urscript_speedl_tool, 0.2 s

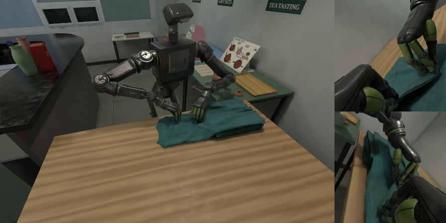R 49 648 761, 31 95 -2, 94 -31 -17, 0, tips 15 37 126, 22 49 125, 5 52 127, -12 47 122, -28 49 110. L 153 634 729, -24 91 -34, 53 42 74, 0, tips 14 -38 125, 22 -49 125, 4 -48 126, -12 -47 121, -27 -49 110. Base. Camera 1488, -2 63 78, 100 3 0

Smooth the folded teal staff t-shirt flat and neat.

speedl(in_tool([0.000, 0.000, 0.000, 0.00, 0.00, 0.00]), a=5) # right
rq_move(255) # right
set_thumb([0.001, -0.004, 0.005]) # right
set_index([0.000, 0.000, 0.000]) # right
set_middle([0.000, 0.000, 0.000]) # right
set_ring([0.000, 0.000, 0.000]) # right
set_little([0.000, 0.000, 0.000]) # right
speedl(in_tool([-0.001, 0.001, 0.002, 0.00, 0.00, 0.00]), a=5) # left
rq_move(255) # left
set_thumb([0.000, 0.000, 0.000]) # left
set_index([0.000, 0.000, 0.000]) # left
set_middle([0.000, 0.000, 0.000]) # left
set_ring([0.000, 0.000, 0.000]) # left
set_little([0.000, 0.000, 0.000]) # left
set_base([0.000, 0.000, 0.00])
